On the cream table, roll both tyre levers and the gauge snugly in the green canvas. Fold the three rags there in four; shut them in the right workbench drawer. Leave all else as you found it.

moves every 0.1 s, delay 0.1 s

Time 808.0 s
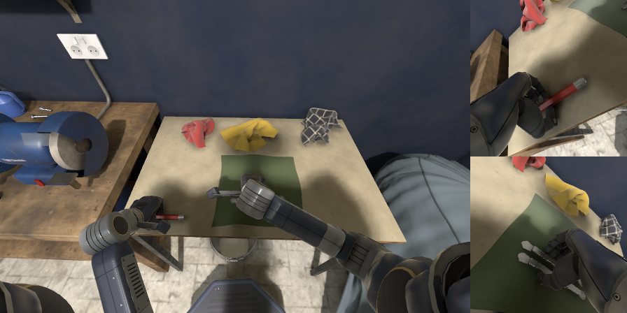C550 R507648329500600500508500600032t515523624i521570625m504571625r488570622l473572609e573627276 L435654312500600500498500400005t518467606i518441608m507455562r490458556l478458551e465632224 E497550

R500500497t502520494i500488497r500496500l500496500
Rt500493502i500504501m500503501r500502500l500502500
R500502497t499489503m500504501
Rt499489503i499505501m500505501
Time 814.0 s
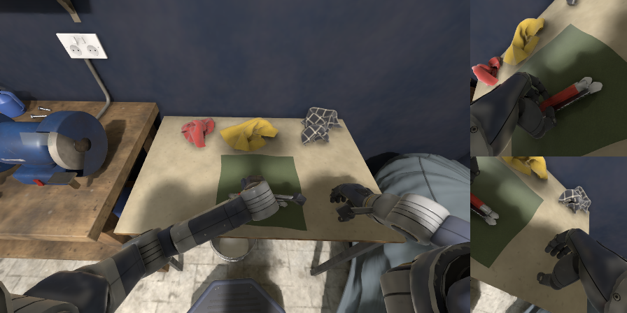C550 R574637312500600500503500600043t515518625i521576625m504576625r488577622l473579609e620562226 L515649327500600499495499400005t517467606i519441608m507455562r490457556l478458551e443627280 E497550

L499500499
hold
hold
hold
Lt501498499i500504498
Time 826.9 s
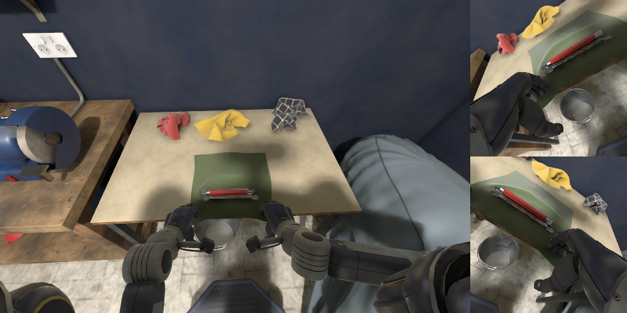C550 R520650306486599508494491599071t515504625i521590625m504588625r488591622l473591609e607606264 L466650303514599508505508400071t515497624i521410626m504412625r488409622l472407608e462619197 E497550

R500504504m499496501 L499503504 B496500500
R500503506m499497501 L499503507m499500501 B493500500
R500503508m499499501 L499503509m499499501 B490500500
R500504511m499499501 L498503511 B487500500
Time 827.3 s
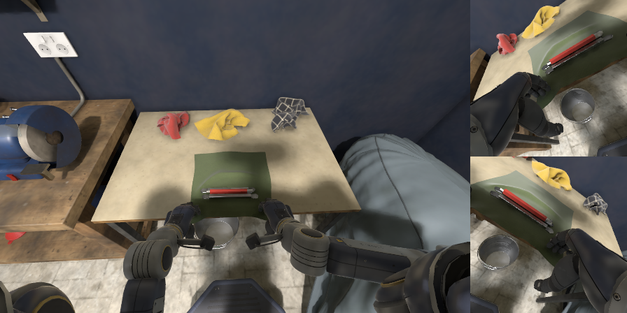C550 R520650309486599508494492599070t515504625i521590625m504587625r488591622l473591609e606606264 L466650306514599508505508400071t515497624i521410626m504413625r488409622l472407608e461622201 E497550

R500504512m499500501 L498503512m500497500 B486500500
R500504512 L498503513 B486500500
R500504513m499499501 L499503514m499498500 B487500500
R500504512m499499501 L499503513 B488500500
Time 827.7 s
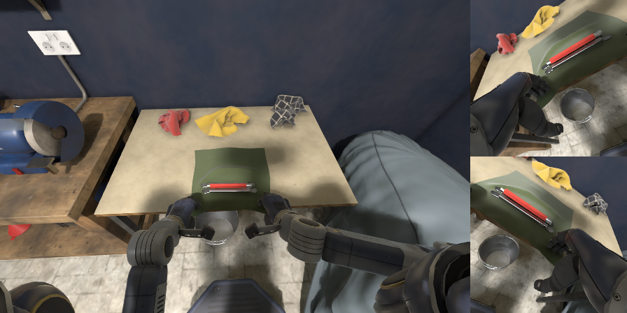C550 R520650314486599508494491599071t515504625i521590625m504590625r488591622l473591609e605607266 L465650311514599508505508400072t515497624i521410626m504410625r488409622l472407608e459627208 E497550

R500504511 L499502511m499498501 B489500500
R500504508 L498502509 B491500500
R500504505 L498503506 B494500500
R500504503m500499501 L499503503
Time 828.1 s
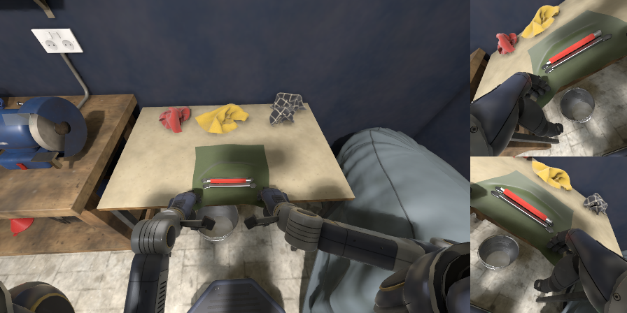C550 R519650318486599508494491599072t515504625i521590625m504590625r488591622l473591609e605607268 L465650316514599508505508400073t515497624i521410626m504409625r488409622l472407608e457630214 E497550

hold
hold
hold
Rm500500501
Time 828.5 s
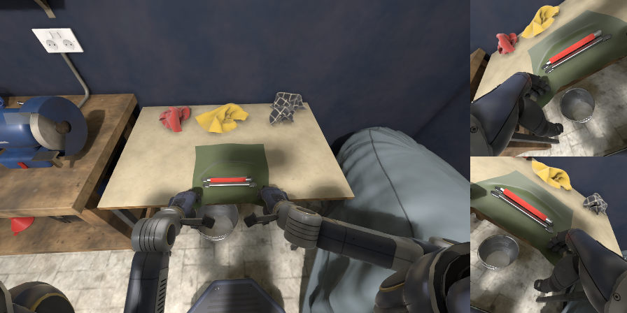C550 R519650319486599508494491599071t515504625i521590625m504589625r488591622l473591609e604607268 L465650316514599508505508400072t515497624i521410626m504410625r488409622l472407608e457630213 E497550

Rm500501501
hold
Lm500498501
hold
Rm499502501
R499500500500500500500t500501500i500498500m499498501r500498500l500497501 L499500500500500500500t500498500i500501500m500502501r500502500l500504501
R500500501502500500500t500509500i500489500m500489501r500490500l500489501 L500501501502500500500t500490500i500509500m500511501r500510500l500515501
R500501501504501500500t500510500i500488500m500488500r500489500l500489500 L500502502505500500500t500488500i500510500m500512500r500512500l500515501
R500502500505501500500t500510500i500489500m500488499r500488500l500491499 L500502500506500500500t500489500i500510500m500512500r500512500l500512500
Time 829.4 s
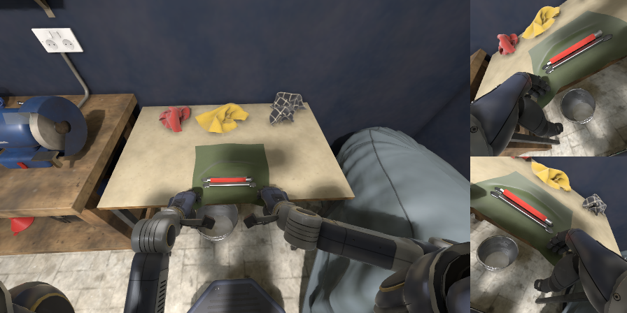C550 R519650319486598512495488599057t515510625i521581626m504583626r488583622l473581610e605607266 L465650316513598512505512401058t515489625i521417626m504415626r488417622l473420609e458629210 E497550

R500502500505500501500t500510500i500493500m500488499r500489500l500493499 L500503500506500500500t500490500i500511500m500513499r500511500
R500502500506500501500t500509500i500495500m500494500r500495500 L499503501506500500500t500499500i500502500m500502499r500504500l500499500
R499502501506500500500t500502500i500495500m500494500r500495500 L499503501506500500500t501487498i500508499m500505499r500504500l500501500
R499502501506500500500t500504500m500495500 L499503501506500500500t502473493i499515497m500509498r500504500l500503500
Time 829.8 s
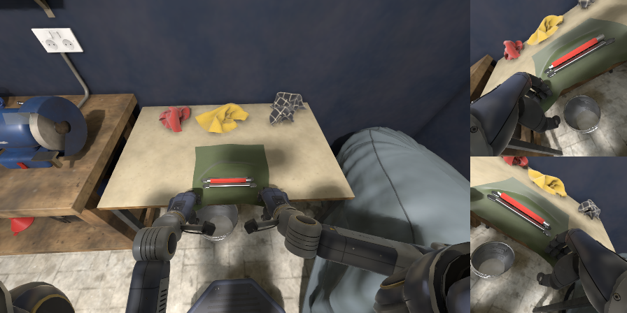C550 R519650320485597519495480598040t515520625i521574626m504576626r488574622l473574609e605608264 L465651317513597520505520402045t515482625i521424626m504422625r488426622l472424609e459626206 E497550

R499502501506500501500t500505499i500496499m500497499r500494500l500496500 L500502501506500501500t503462486i499522494m500513497
R500502501506500501500t501514497i500493499m500496499r500494500l500495500 L500502501506500501500t503472489i499517495m500514497r500505500l500506500
R500502502506500500500t500501500i501500500m500498500r500501500l500501500 L500501501506500500500t498520505i501490502m499501501r500499500l500499500
R499502502506500500500 L499500502507500500500t498528510i501487504l500498500
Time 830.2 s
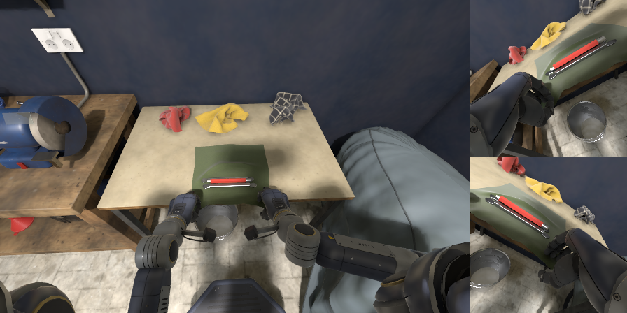C550 R519651321485594529495470595026t515528623i521568625m504571625r488568622l473570609e605608262 L465652319512595530504530405000t517453617i520440622m504435623r488431622l472429609e460623202 E497550

R499501501506500501500 L499501502507500500500t498525508m500494502r500496500
R500501502506500501500 L499501502507500500500m500497501
R499501502506500500500i499501500 L500501502506500500500m500497501r500499500
R499500501504500500500 L499501501504499500500m500497501r500501500
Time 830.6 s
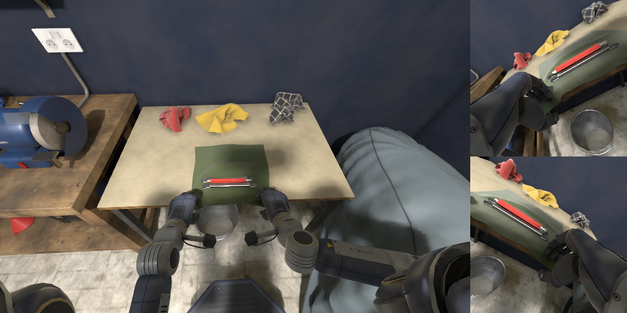C550 R519651323484592537495462592033t515523625i522571625m504571625r488572622l473574609e605609261 L465652320512591539504538408033t515477624i521429626m504430625r488427622l472426609e459621199 E497550

hold
hold
Lm500501500
Lm500501500
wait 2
R500500500501500500500t500506500i500495500m500495500r500494500l500495500 L500499501500501501500t500495500i500506500m500505500r500505500l500505500
R500500501 L500498502
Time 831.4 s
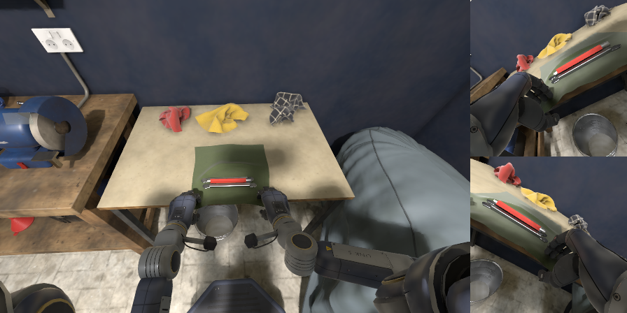C550 R519651323484591539495460591033t515523625i521571625m504571625r488572622l473574609e605609260 L465652320512591541505540409034t515478624i521429626m504429625r488429622l472426609e459621198 E497550

R499500501t500506500m500495500r500494500l500495500 L500498502t500495500i500506500m500505500r500506500l500505500
R499499501t500505500i500495500m500494500r500494500l500495500 L499499502t500495500i500506500m500506500r500506500l500505500
R499499501t500505500i500495500m500494500r500494500l500495500 L499499501t500495500i500506500m500505500r500505500l500505500
R499499502t500505500i500495500m500494500r500494500l500495500 L499499501t500496500i500506500m500505500r500506500l500505500
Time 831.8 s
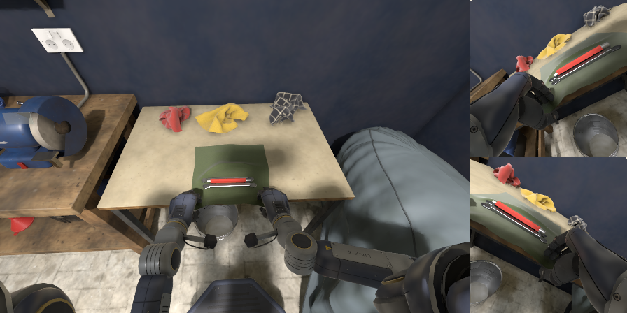C550 R519651324484590540495459591020t515530625i521565625m504566626r488564622l472567609e605609260 L465651322512591541504541409020t515471625i521437626m504435626r488436622l472433609e459622200 E497550

R499500502t500505500i500495500m500493499r500494500l500495500 L499499502t500495500i500506500m500506500r500506500l501505500
R499500501t500505500i500495500m500493499r500494500l500495500 L499499502t500495500i500506500m500506500r500506500l501505500
R499499501t500505500i500495500m500494499r500494499l500495500 L499498502t500495500i500507500m500506500r500506500l500505500
R499498501t500506500i500495500m500494500r500494499l500495500 L500498502t500495499i500507499m500507499r500506500l500505500
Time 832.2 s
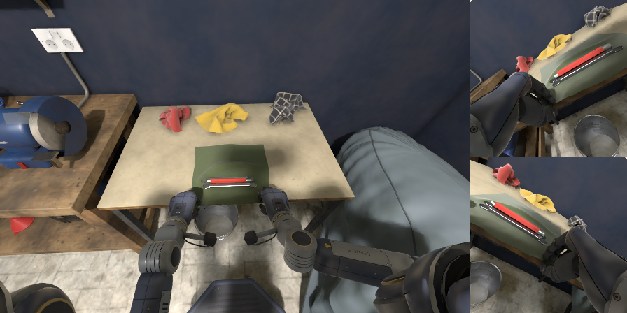C550 R519650325484590540495459591007t515537625i521558626m504559626r487556622l472560609e605609261 L465650323512591541504541409007t515465625i521445626m504442626r488444622l473440609e459623201 E497550

R499498502t500506500i500495500m500494500r500494500l500495500 L500497501t500494499i500508498m500507499r500506500l500505500
R500497501t500506500i500494500m500494500r500495500l500495500 L499497501i500507498m500506499r500506500l500505500
Rt500507499i500494499m500494499r500495500l500495500 Lt500495500m500505500r500505499l500505500
R500498499i500492499m500493499l500495500 L500498499t500495500m500505500l500505500
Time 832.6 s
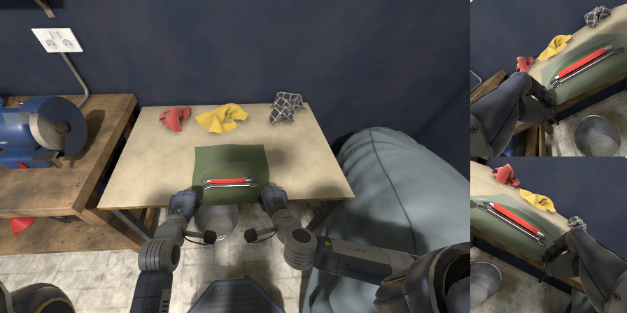C550 R519649325484590540495459591000t515540626i521555626m504555627r487550622l472554609e605609261 L465649323512591541504540409000t515463625i522449626m504448626r488451622l472446609e459623202 E497550

Rt500503499i500492498m500492499l501495500 Lt500494498m500502499l500505500
Rt501508497i500494498m500496498 Lt501485495i498509497m500504498
Rt502518494i499490496m501494496 Lt502477491i498514495m501506497
R499500499t503528490i499487495m501492495 Lt503477491i498515494m501507497
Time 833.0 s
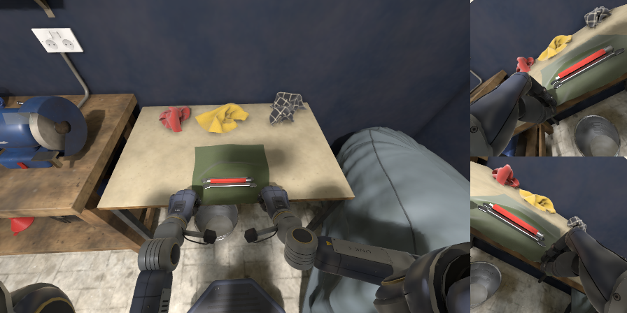C550 R519649325484590540495459591000t514538626i521551626m503553627r487547622l473549609e605609261 L465649323512591541504540409000t514460624i522450626m504451625r488453621l472451609e459623202 E497550

Rt503529489i499487495
Li496509496
hold
Rt502527489
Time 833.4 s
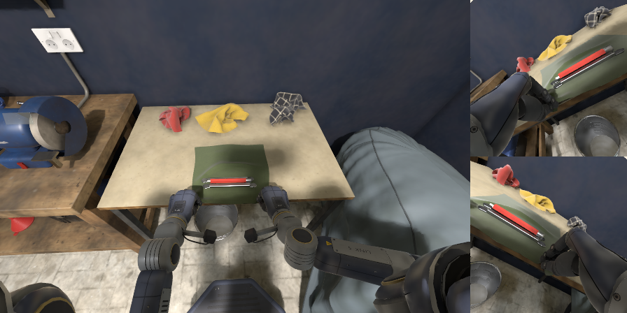C550 R519649325484590540495459591000t515541626i524550626m503553627r487547622l473549609e605609261 L465649323512591541504540409000t513453622i523455624m504451626r488453621l472451609e459623202 E497550

Ri496488495 Li498510495
R500499500
R500497501498501500500 L500497501498500499500
R499494502496501500500 L499493502496500499500
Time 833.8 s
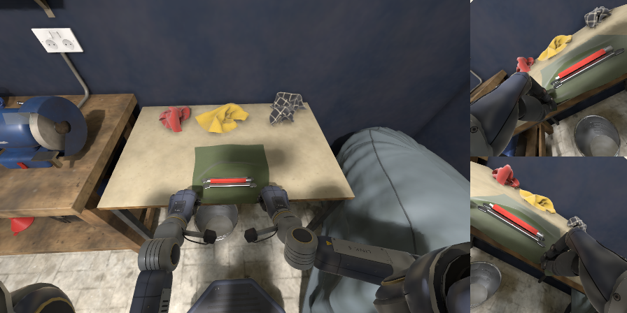C550 R519649326484591539495460592000t515541626i523550626m503553627r487547622l473549609e605609261 L465649323512591539504539408000t512452622i521454624m504450626r488453621l472451609e459624202 E497550

R499492502495500500500 L499492503495500500500
R500492502495500500500 L499492503495500500500
R500492502495500500500 L499492502495500499500
R499492502494500499500 L499492502495500499500
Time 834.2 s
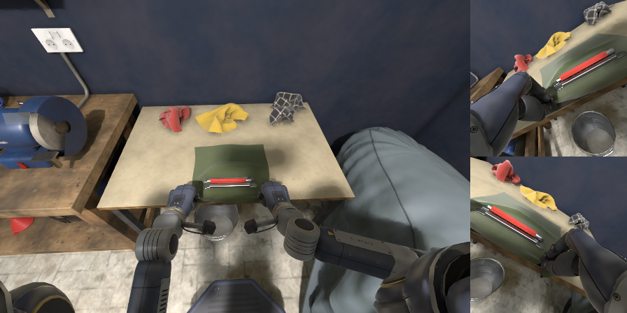C550 R519645327484594531496468595000t515541626i523551626m503554627r487547622l473549609e605608264 L465645325513594531505531405000t512452622i521454624m504450626r488453621l472451609e458628209 E497550

R499492503494501499500 L500492502495500500500
R499492502495501500500 L499493502495500500500
hold
L500498499
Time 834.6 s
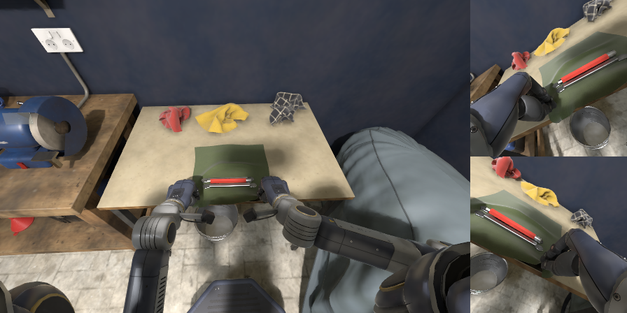C550 R519643327485596525496474597000t515541626i523551626m503554627r487547622l473549609e603609266 L465643325513596526505526404000t512452622i521454624m504450626r488453621l472451609e455631215 E497550

R500499499
Lt504492497i500503499m500503498r500496500l500497500
Lt503498498i501500500m500501498l500496500
Lt502504500i501497501m499499499
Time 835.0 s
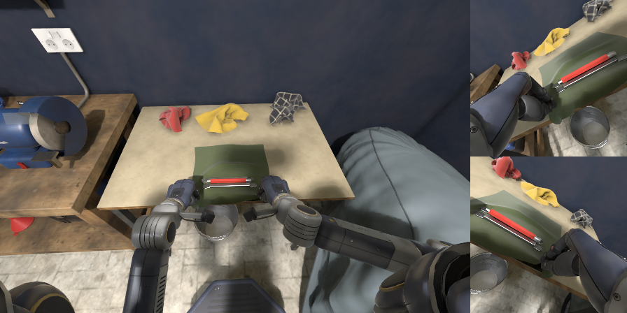C550 R519643327485596525496474596000t515541626i523551626m503554627r487547622l473549609e603609267 L465643325513596526505526404000t512453622i522453624m504449626r488450621l472449609e455631215 E497550

Lt501506501i501497501m500499500
Lt501503500
L499500499500501500500t501503501i502496502m499499501l500499500
L500500500499507501500t500510501i502491502m499493501r499494501l499494501
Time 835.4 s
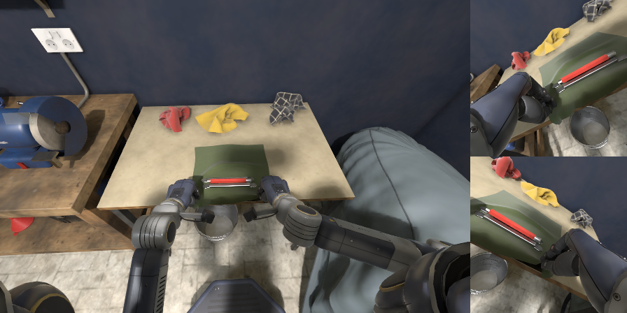C550 R519643328485596525496474596000t515541626i523551626m503554627r487547622l473549609e603609267 L465643325513596526504526404000t512454621i522452625m503449626r488449621l472447609e455631215 E497550

L500501500499513503500t500520502i503482503m499487501r500489501l499488501
L500501500499515503500t500525502i501478502m500484501r500479501l501482500
L500500500499515503500t501518501i501482501m501483500r501484500l501488499
L501500501499516503500i499489499m501489499r500491499l501493499
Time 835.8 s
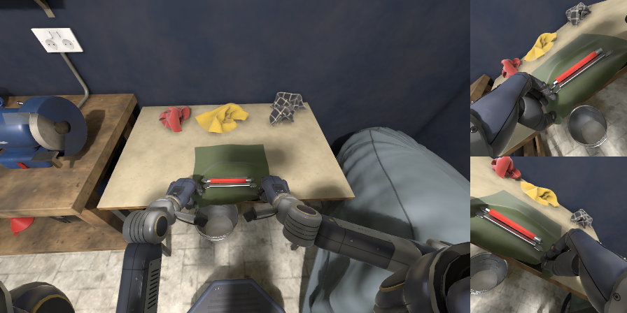C550 R519643327485596525496474596000t515541626i523551626m503554627r487547622l473549609e603609267 L465643326514597522483524404032t512477623i525431628m502432627r487430622l472431610e452633220 E497550

L501500501499516503500t501502501i498496499m501495499r500497499l500494499
L500500500499515503500
L500501500499515503500t501499500i498500499
L500501500499515503500t501499500i499501499
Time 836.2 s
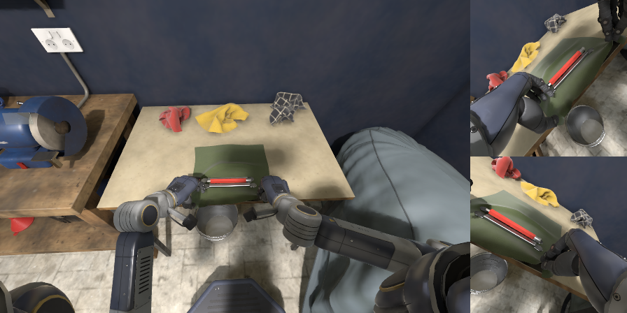C550 R519643327485596525496474596000t515541626i523551626m503554627r487547622l473549609e603609267 L465644326513598516457521412038t514479624i522427626m503427626r487428621l472425609e448636227 E497550

L500500500499515503500
L501500500499516503500t501500500i499501499m501501499
L501500501499516503500
L500501501498515503500i499500500
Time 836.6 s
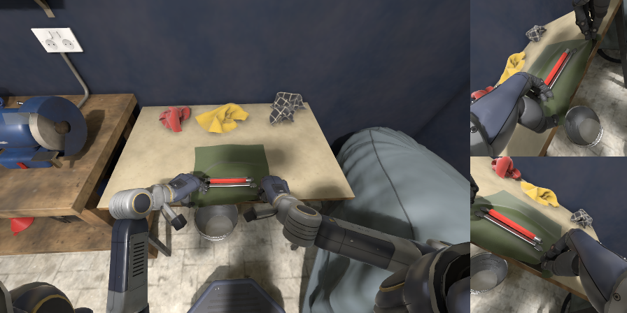C550 R519643327485596525496474596000t515541626i523551626m503554627r487547622l473549609e603609267 L466644326512598512438517423036t514479624i521428625m504428625r487428621l472425609e444637236 E497550

L501501500498515503500
L501501500499515503500
L501500500499515503500
L501500500499516502500
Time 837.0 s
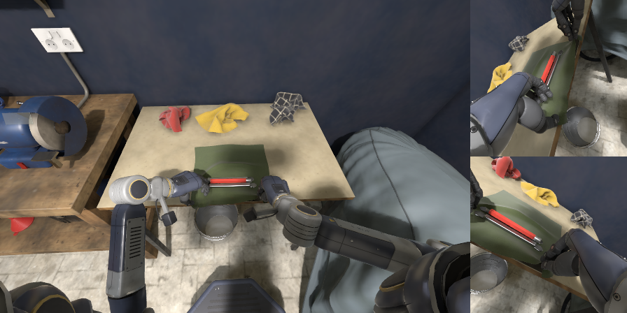C550 R519643327485596525496474596000t515541626i523551626m503554627r487547622l473549609e604609266 L466645327510599508422512439037t515479624i521428625m504428625r487428621l472425609e439637244 E497550

L501501500499516502500
L501501500499515503500
L501500500499515503500
L501500500499515503500
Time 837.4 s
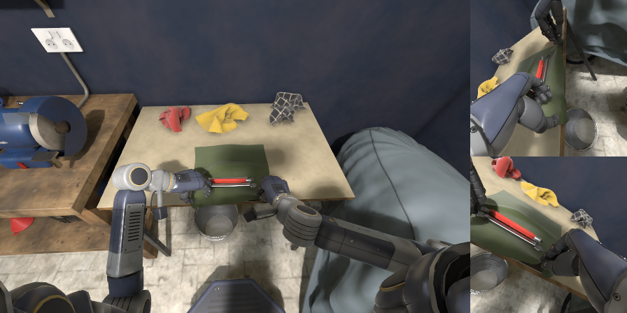C550 R519643327485596525496474596000t515541626i523551626m503554627r487547622l473549609e604609266 L467645327507600504408508462037t515479624i521428625m504428625r487428621l472425609e435636253 E497550

L501501500499515503500e487495519
L501501500499515503500
L500501500499515503500
L502501500498516503500
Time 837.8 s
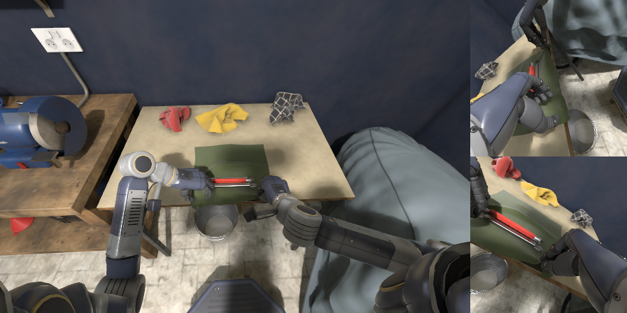C550 R519643327485596525496474596000t515541626i523551626m503554627r487547622l473549609e604609266 L467646327502600501401503484037t515479624i521428625m504428625r487428621l472425609e431634260 E497550

L502501500499514503500
L500503500500508502500
L500505499
L500506499
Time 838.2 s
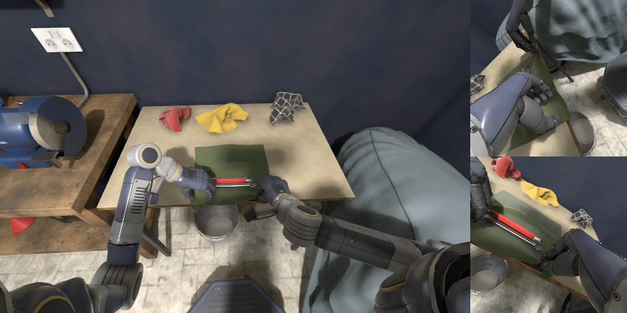C550 R519643327485596525496474596000t515541626i523551626m503554627r487547622l473549609e604609266 L467647327500600500400500495037t515479624i521428625m504428625r487428621l472425609e429632264 E497550

L500506499
L500507499
L500506499
L499503499
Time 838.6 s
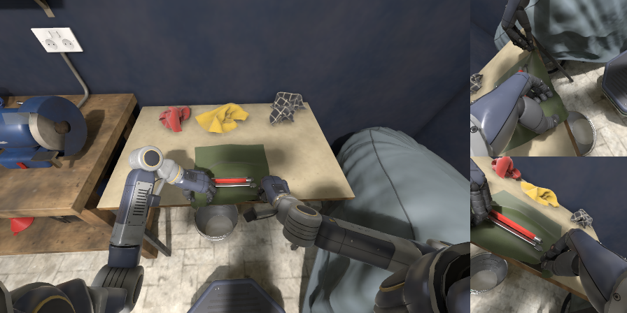C550 R519643327485596525496474596000t515541626i523551626m503554627r487547622l473549609e604609266 L468650327500600500400500495037t515479624i521428625m504428625r487428621l472425609e430633263 E497550

hold
Li500501500r500503500l500504500
Lt501495500i500503500m500501500r500505500l500506500
Lt501492499i500505499m500502499
Lt501492499r500503500
